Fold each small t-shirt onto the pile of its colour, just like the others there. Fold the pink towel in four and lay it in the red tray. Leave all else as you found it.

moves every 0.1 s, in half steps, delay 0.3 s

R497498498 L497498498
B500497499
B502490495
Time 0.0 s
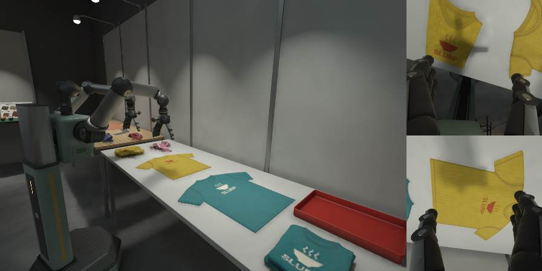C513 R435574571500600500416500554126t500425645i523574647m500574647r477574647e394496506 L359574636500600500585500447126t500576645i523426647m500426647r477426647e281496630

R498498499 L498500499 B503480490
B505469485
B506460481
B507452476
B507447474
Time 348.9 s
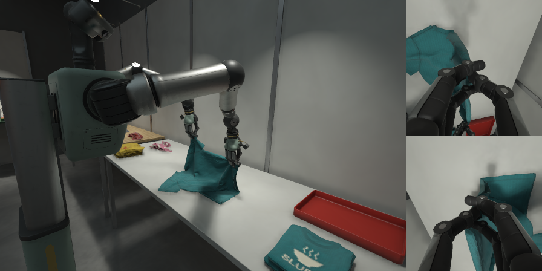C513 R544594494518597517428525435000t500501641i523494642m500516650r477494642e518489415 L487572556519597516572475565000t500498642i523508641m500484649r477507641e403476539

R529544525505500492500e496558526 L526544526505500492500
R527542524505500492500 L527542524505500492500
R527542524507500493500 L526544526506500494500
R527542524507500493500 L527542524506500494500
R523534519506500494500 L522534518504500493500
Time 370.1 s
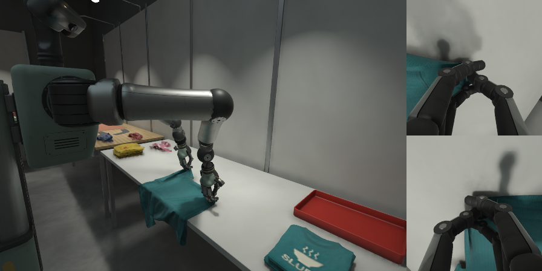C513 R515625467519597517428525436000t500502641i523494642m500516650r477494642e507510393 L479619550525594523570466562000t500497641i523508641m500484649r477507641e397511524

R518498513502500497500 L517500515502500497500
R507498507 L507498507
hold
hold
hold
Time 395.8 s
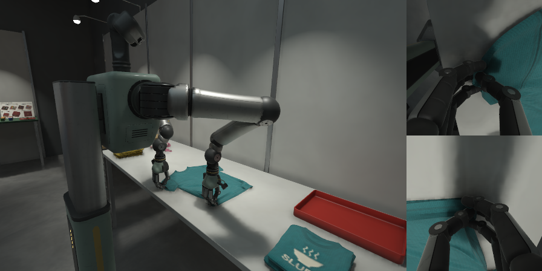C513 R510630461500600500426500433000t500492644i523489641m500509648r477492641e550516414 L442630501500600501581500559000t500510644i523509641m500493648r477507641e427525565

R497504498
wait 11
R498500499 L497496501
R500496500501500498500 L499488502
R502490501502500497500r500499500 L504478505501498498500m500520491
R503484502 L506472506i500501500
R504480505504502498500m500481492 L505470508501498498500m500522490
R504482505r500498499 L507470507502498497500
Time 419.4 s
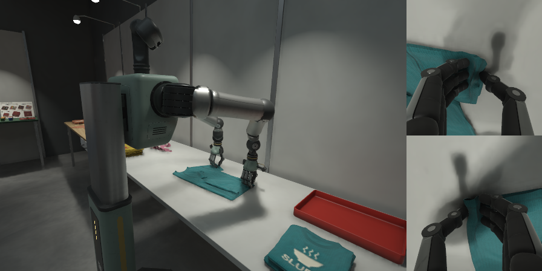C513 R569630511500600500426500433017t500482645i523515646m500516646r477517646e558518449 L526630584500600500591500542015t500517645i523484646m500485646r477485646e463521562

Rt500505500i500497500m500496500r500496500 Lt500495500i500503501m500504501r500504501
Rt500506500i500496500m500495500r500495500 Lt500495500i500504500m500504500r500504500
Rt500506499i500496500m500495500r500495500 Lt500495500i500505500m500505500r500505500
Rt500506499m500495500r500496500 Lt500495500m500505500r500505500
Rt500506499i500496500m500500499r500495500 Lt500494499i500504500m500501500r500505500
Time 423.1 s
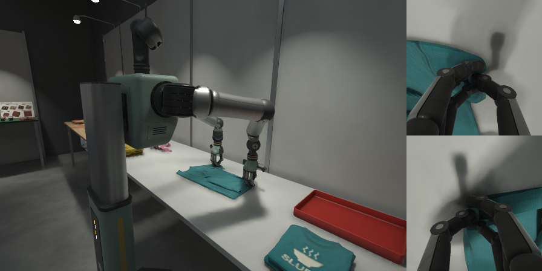C513 R569630511500600500426500433001t500494644i523495642m500512646r477492642e558518448 L526630584500600500591500543000t500503644i523506642m500486647r477508642e462520563

R493488496503500495500 L490470494500494496500
R496486495m500483494 L490472494502494497500
R498488496502500497500t500515491 L490474494502494497500
R497490498502500497500t500513492 L490480494
R495494497 L493484496501498498500
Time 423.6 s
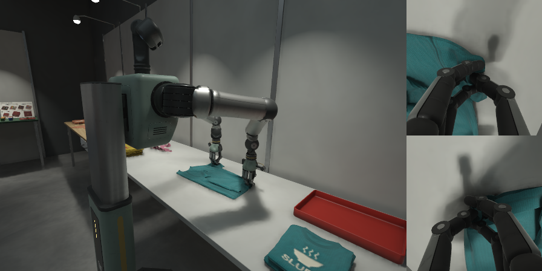C513 R568628510504600503425505434000t500499641i523493641m500515648r477492642e560517444 L523623582503600502588496547000t500500642i523507641m500485649r477508642e456514570

Rr500498499 L497490498
R499498497 L497496498t500486491
hold
R498498499
R497498498501500498500 L497498498500498500500
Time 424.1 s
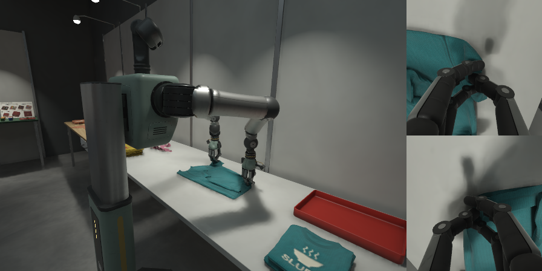C513 R568627510505600504425506434000t500500641i523493641m500515648r477492642e560516443 L522620582505600503587495549000t500499641i523507641m500484649r477508642e453512572

R497496498504500498500 L493490496501496498500
R496494495506500494500 L488478493503494495500
R493490493507500493500 L482466487505492492500
R490488494509500489500 L477462481506490490500
R490490494512500489500 L473464479506488490500
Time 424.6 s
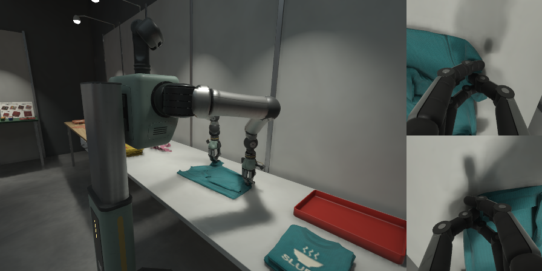C513 R568626510508599507426511434000t500500641i523493641m500515648r477492642e561515441 L521617581507600504585492552000t500499641i523507641m500484649r477508642e451510574

R491492492512500489500 L471468475506488490500
R492494490510500487500 L469472474508490486500
R489496491511500486500 L466478472510490487500
R487496490513500487500 L464482468511488486500
R487496490513500487500 L462484467511488486500
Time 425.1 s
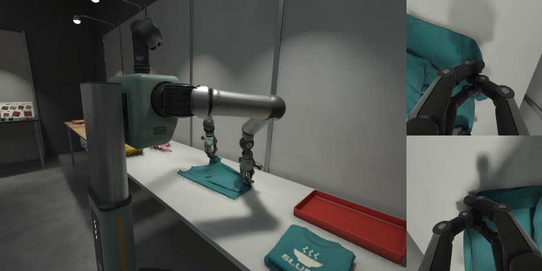C513 R566624508518597516427523436000t500500641i523493641m500515648r477492642e563515434 L515609575516598512579480559000t500499641i523507641m500484649r477508642e439505582

R489498491512500489500 L462490467510490487500
R491500492509500489500 L464498468509490489500
R491500492508500491500i500499500 L464508468508490491500e499506502
R491502492508500491500 L464514468508492491500e503506499
R491502492507500493500 L465518469510492492500
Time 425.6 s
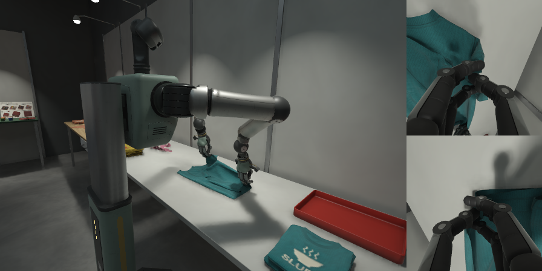C513 R563623506529592526431538439000t500500641i523493641m500515648r477492642e564516427 L506606567526594523569465564000t500499641i523507641m500484649r477508642e431505585

R493502493507500493500t500512493 L465522469510492492500
R493502493507500493500 L467526470507492493500
R491502492506500494500 L468528473506492494500
R490502494504500493500m500481493 L471530475506492494500
R490502494503500495500 L473532476506492494500
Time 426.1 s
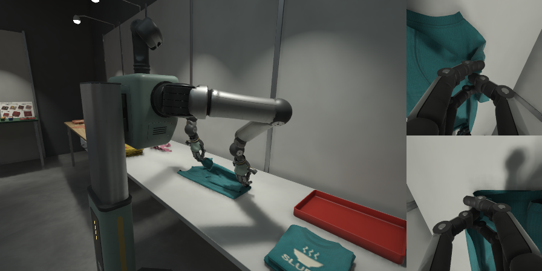C513 R562624505535588532434547442000t500501641i523492641m500515648r477492642e564518423 L497611559531589533561455566000t500499641i523507641m500484649r477508642e434508584

R491504492502500497500 L473536479507492497500
R491504492504500498500t500512492r500498499 L477536481505494496500
R493502493505500496500 L482530484505496496500
R493500496e501498503 L487522487504496498500
L493512493
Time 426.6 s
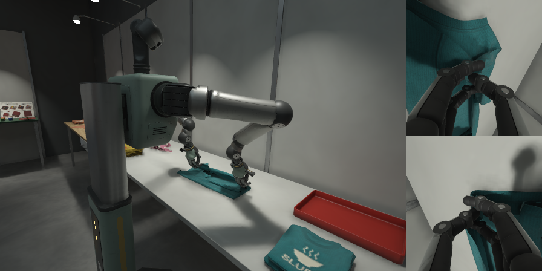C513 R560625503539586535436552443000t500501641i523492641m500515648r477492642e564519422 L490620553533586539554449567000t500499641i523507641m500484649r477508642e440518581

hold
hold
hold
hold
hold
L497498501
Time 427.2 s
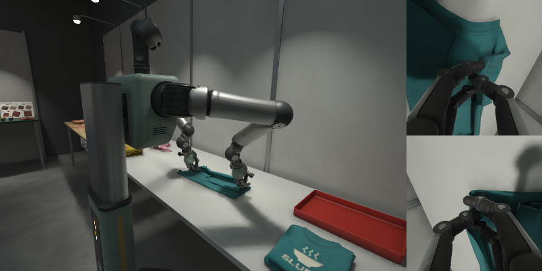C513 R559626502540585536437553444000t500501641i523492641m500515648r477492642e564519422 L489623551533585541552447567000t500499641i523507641m500484649r477508642e442521579

hold
hold
L498500499
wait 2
R498498496 L493498500
R494498494501500498500 L488498500500498500500
R489498491 L485498502
R487498490501500498500 L480500502501498498500
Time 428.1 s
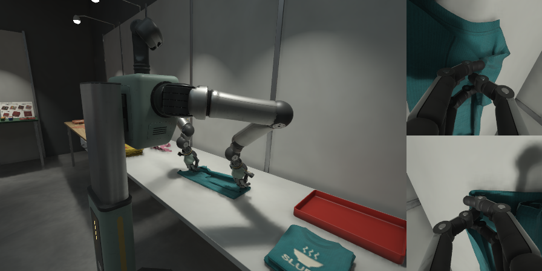C513 R559626502540585536437553444000t500501641i523492641m500515648r477492642e564519422 L488624551533585541552447567000t500499641i523507641m500484649r477508642e442521579

R489498488502500497500 L479500503501496498500
R487498490 L480500502
R492498490501500498500 L483498501500498500500
R493498493501500498500 L486498500500498500500
L490500501
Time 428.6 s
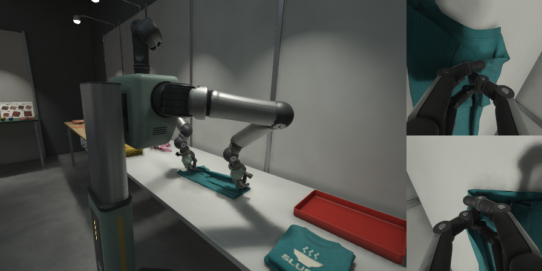C513 R557625500541583537438555445000t500501641i523492641m500515648r477492642e564520420 L485624552532585542550447568000t500499641i523507641m500484649r477508642e440522580

hold
hold
hold
Rt500509494i500503501m500484493r500501500 L498498499t500490493i500497501m500518493r500499500
R499498497499500502500t500495500i500515504m500494496r500513503 L498496499t500504500i500486504m500507496r500486504
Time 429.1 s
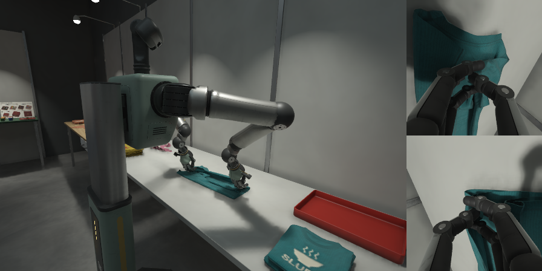C513 R555625499542583537438556445000t500501641i523492641m500515648r477492642e564520419 L482624552532585543550447568000t500499641i523507641m500484649r477508642e439522580

R499496497496500502500t500479504i500522505m500506498r500525505 L497494498499500502500t500522503i500473505m500495497r500474504
R499494497496500502500t500473505i500524504m500510499r500528504 L497494498t500522504i500478504m500490498r500472504
R497494501498500503500t500475504i500521502m500512500r500523502 L498494499499500502500t500527503i500483502m500488499r500476502
R497494501498500503500t500486501i500515501m500507500r500512500 L499494497497500501500t500515501i500489500m500493500r500488500
R498494499496502502500t500494500i500508500m500502500 L499492497497500501500t500508500i500493500m500498500r500496500
R497494498496500502500t500499500i500503500 L497492498499500502500t500502500
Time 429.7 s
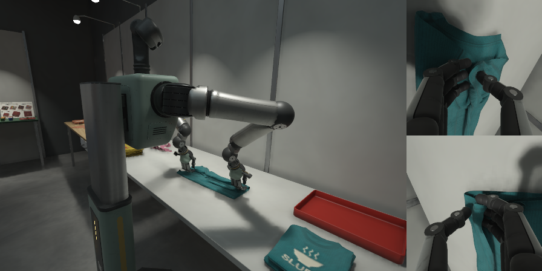C513 R555625499539585535437553443031t500476645i523520646m500524647r477523647e565519419 L482623552531586542551448569029t500523645i523481647m500476646r477476647e439521580

R496494500498500503500 L497494498499500502500
hold
R498498499
hold
hold
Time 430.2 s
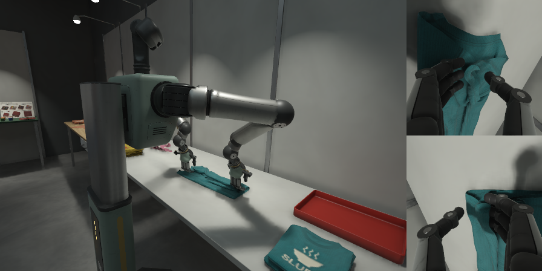C513 R555624499538586533435550443034t500473645i523525646m500525647r477525646e565518420 L482622552530586540551450570034t500527645i523476646m500475646r477474647e438520581

R497498498495500504500 L497500498495500504500e493492503
R493498496489500510500 L496500495489500510500e486488508
R492500495485500517500 L493500493483502513500
R490500494483500520500 L490502489479504515500
R486498492480500521500 L489502488475504517500
R486498489479500522500 L488502485475504517500
R485500486479500522500 L488500485477504518500
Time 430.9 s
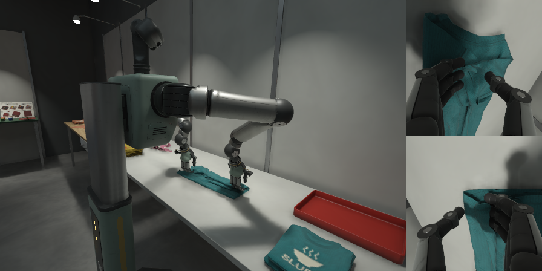C513 R554624498529592526431539439034t500473645i523525646m500525647r477525646e565517423 L481622551523592532555460573034t500527645i523475646m500475646r477475647e433517584

R483502485479500522500 L485502483477506518500
R482500484481500523500 L484502480477506518500e493492503
R478500482482500522500 L479502477479506518500
R476498478487500513500 L475498475485508512500
R474494477493500507500 L474494477491508506500
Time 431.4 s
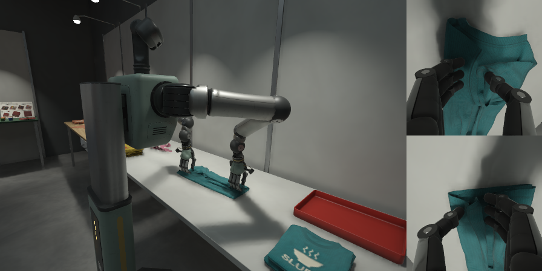C513 R550625494509599508426512434034t500473645i523525646m500525647r477525646e564515428 L478624546508599510563488577034t500527645i523475646m500475646r477475647e428515586

R479488480 L481488481498506503500
R487484487 L489484488499506502500
R494482491 L497482493
R499478494 L501480498500504500500
R501474494e501482498 L501476498500506500500
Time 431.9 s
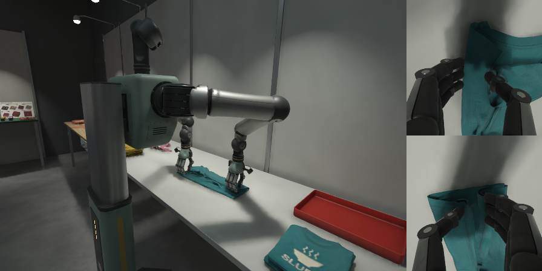C513 R544624489500600500425500433034t500473645i523525646m500525647r477525646e564514428 L472622541500600500569500573034t500527645i523475646m500475646r477475647e427514586

R501470491e501480494 L499472497
R502464489e503480492 L499468497500504500500
R502462489 L500464496500504500500
R505458489 L500462496500504500500
R507458488 L503460499502504501500
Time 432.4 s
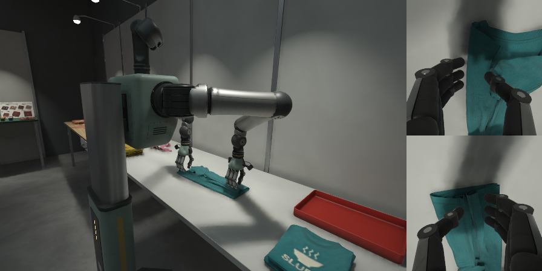C513 R544617487500600500425500433034t500473645i523525646m500525647r477525646e565510425 L473616540500600500571500570034t500527645i523475646m500475646r477475647e427510586

R506464490 L501466498500504500500
R504472493 L500474500500504500500
R500482496 L498486499
hold
hold
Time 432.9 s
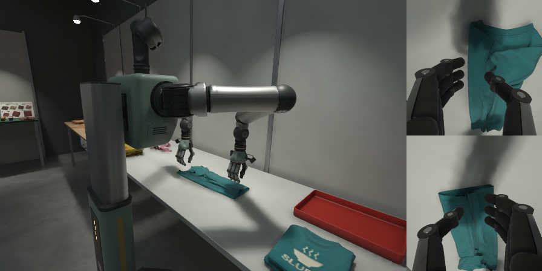C513 R546607485500600500426500433034t500473645i523525646m500525647r477525646e565504420 L473607540500600500574500567034t500527645i523475646m500475646r477475647e426505587

hold
hold
B500500499
B500502490
B500505473
B499508456
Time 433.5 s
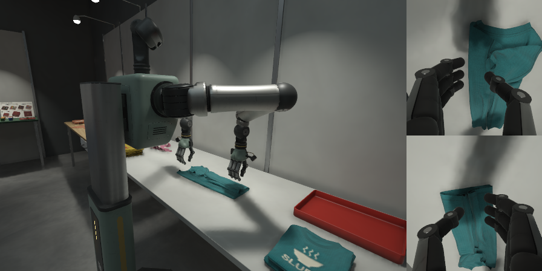C513 R546606484500600500425500433034t500473645i523525646m500525647r477525646e565504420 L473606540499600500575501567034t500527645i523475646m500475646r477475647e427504587

L498498499 B499510443
R498498499 L498498499 B499511438
B499510440
B499509449
B499506463
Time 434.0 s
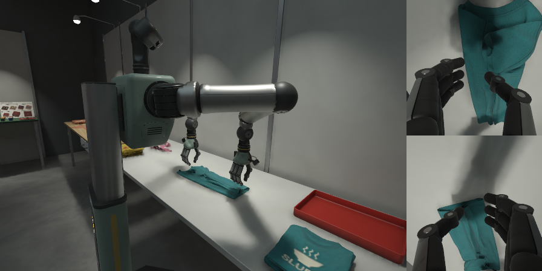C513 R548606464500600500414500449034t500473645i523525646m500525647r477525646e555504400 L487606533499600500586501551034t500527645i523475646m500475646r477475647e447504588

B500503481
hold
hold
hold
hold
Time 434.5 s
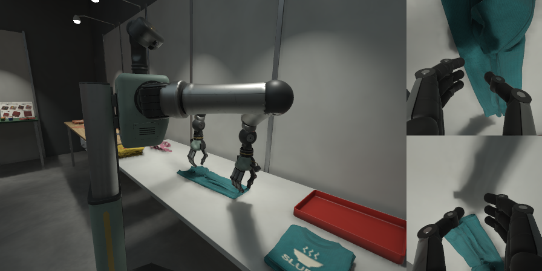C513 R547606454500600500410500457034t500473645i523525646m500525647r477525646e547504387 L493606528499600500590501543034t500527645i523475646m500475646r477475647e461504586

R498498503501508498500t500499500i500501500m500501500 L512494503500508500500t500501500i500499500m500499500
R496498510501516498500r500501500 L528490508500516500500r500499500
R498500515503524499500 L547488511498524499500i500499500
R497500520503530499500 L559488511497530501500i500499500
R496500521504534498500 L565488510497534501500
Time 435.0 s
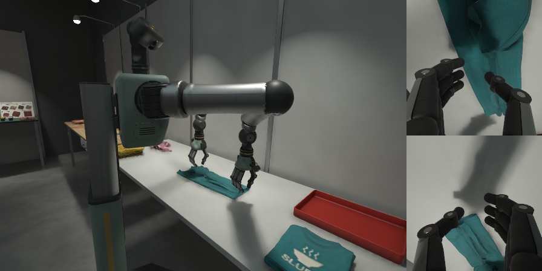C513 R547606456500600501407501464035t500473645i523526646m500526647r477526646e547504388 L497605530499600500593501536035t500527645i523475646m500474647r477474647e461504586

R496500521502534497500 L564488507497534501500
R494500520502534497500 L563492502498534499500
R494500520504534498500 L560494498498534499500
R494500520504534498500 L556496493498534499500
R494500520504534498500 L555496487498534499500e538486462
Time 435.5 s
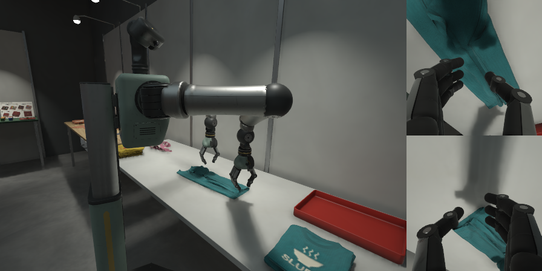C513 R547606461503600502400503492036t500473645i523526646m500526647r477526646e548507391 L513602531498600498600502508036t500528645i523474646m500474647r477474647e468501581

R491502518503534499500 L550498480500534500500e542488456
R489502517503532499500 L546498475500532500500
R491504518506530499500 L545502469497530501500
R491506518506528499500 L546506468497528501500
R489508517504528500500e502504515 L547510463499528502500
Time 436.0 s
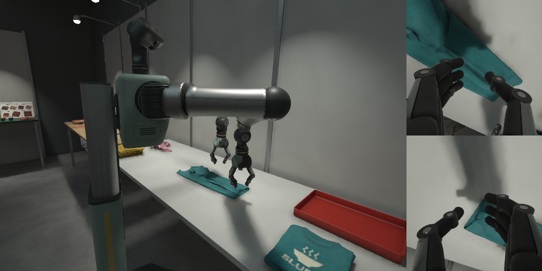C513 R545607467505600505403504524036t500473645i523526646m500526647r477526646e549509395 L528602527497600498597502476036t500528645i523474646m500474647r477474647e478499570

R491510518504528500500e502504515 L548512461500528500500
R491512518504526500500e501512513 L550518458498528499500
R489512517506526501500 L549522455497528501500
R489514517506528501500 L550524454499528502500
R488516516504528500500 L551526452500526500500
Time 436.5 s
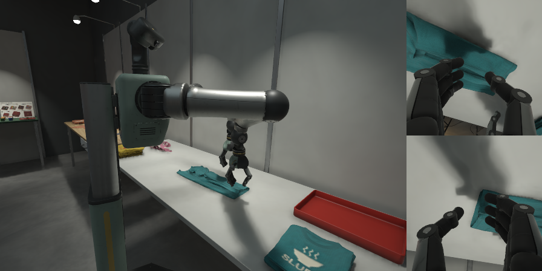C513 R543610472506600508413502548036t500473645i523526646m500526647r477526646e549511398 L542606517495600497587503451036t500528645i523474646m500474647r477474647e489501555

R487516518504528500500 L552530447498526499500
R487518518504526500500 L550532446497526501500
R489514514504522500500 L539526456500522500500
R492508509503516499500 L528516466499516497500
R492504505 L513508482499508497500
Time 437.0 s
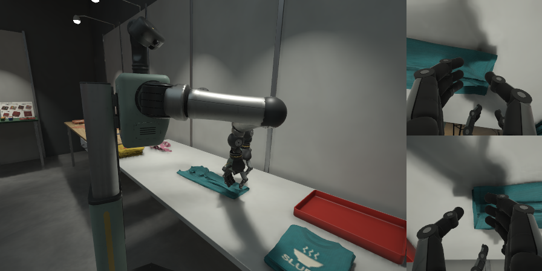C513 R541615476508599511428498570036t500473645i523526646m500526647r477526646e549517401 L556614504492600497572504431036t500528645i523474646m500474647r477474647e498509528

R495500504500502500500
hold
hold
L496496502500500500500
hold
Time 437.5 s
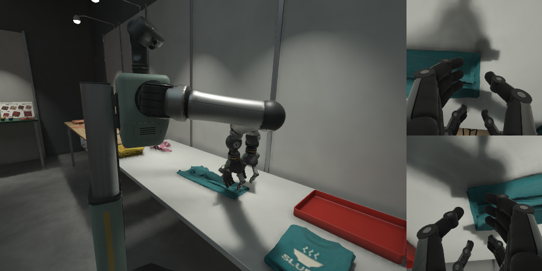C513 R540616478508599511434497575036t500473645i523526646m500526647r477526646e549518403 L561616499492600498566503425036t500528645i523474646m500474647r477474647e499513518

R498502499 L496500500
R497506501 L494506501
R496514502 L493514503
R496520502 L495520504
R496524500 L495524504
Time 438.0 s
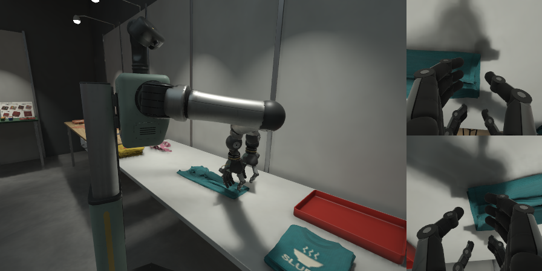C513 R540617477508599511434497575036t500473645i523526646m500526647r477526646e549519402 L561617499492600498566504425036t500528645i523474646m500474647r477474647e499514518

R496524500 L494524501
R497524501499500502500 L494522501
R496526502 L492524502
R496522502 L493520503
R497516501 L494516501
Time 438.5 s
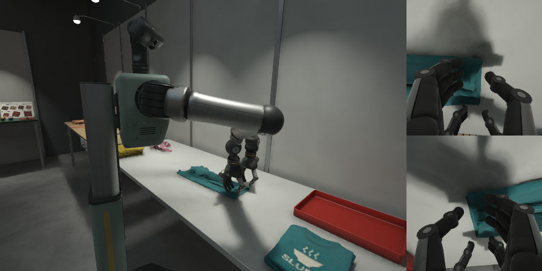C513 R540624477508599511434497575036t500473645i523526646m500526647r477526646e548523403 L561624499492600498566504425036t500528645i523474646m500474647r477474647e498519516

R497510501 L494510501
hold
hold
hold
hold
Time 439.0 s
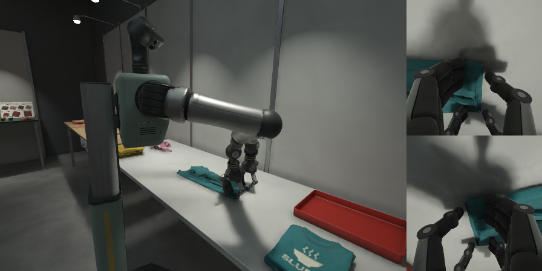C513 R539628478507599511434497575036t500473645i523526646m500526647r477526646e548525404 L560628500492600498566504425036t500528645i523474646m500474647r477474647e498522514

hold
L492496502
hold
hold
hold
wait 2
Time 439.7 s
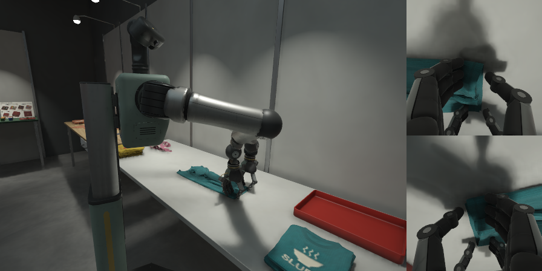C513 R539628478507599511434497575036t500473645i523526646m500526647r477526646e548525404 L560627500492600498566504425036t500528645i523474646m500474647r477474647e498521515

R497500501 L494500501
R497502501 L494502501
R497504501 L494504501
R497504501 L494504501
R499504502 L494504501
R499504502 L494504501
R497504501 L494506501
